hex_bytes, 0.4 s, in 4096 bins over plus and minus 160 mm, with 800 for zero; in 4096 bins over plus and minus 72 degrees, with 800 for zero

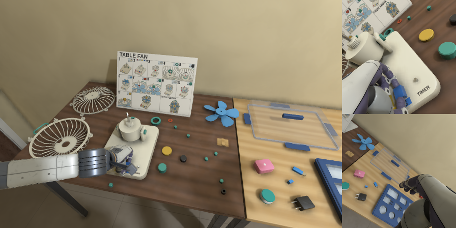R 483 213 65, 0 100 0, 17 0 98, 96, tips 15 -12 123, 21 106 124, 4 106 125, -13 107 122, -28 104 102. L -171 605 335, 1 100 0, -24 0 -97, 10, tips 17 -29 107, 17 -63 109, 7 -45 63, -10 -43 56, -22 -42 51. Base. Head 10 44. Camera 637, 0 69 72, 100 0 0

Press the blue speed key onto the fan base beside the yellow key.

800800800800800800000800800800800800800800800800800800800800800800800800800800800800C417F18AE8107E273780680080E84080281D836800800800800800800800800
